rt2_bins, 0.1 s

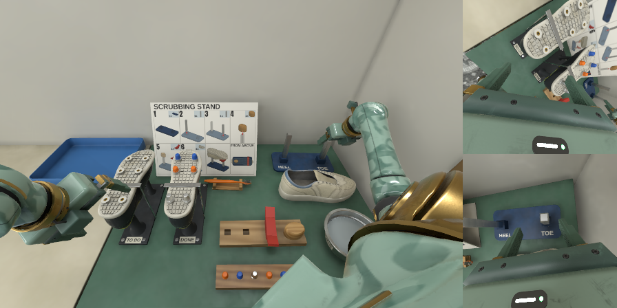R 351 -721 951, 44 -25 -86, -54 -84 -2, 74. L 465 28 1060, 37 -33 -87, 10 -92 39, 110. Base. Head -38 42. Camera 117 -51 1425, 59 -45 -67, -61 -79 0

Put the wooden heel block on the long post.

0 126 140 132 129 129 144 84 128 128 128 128 128 128 0 128 128 128 128 128
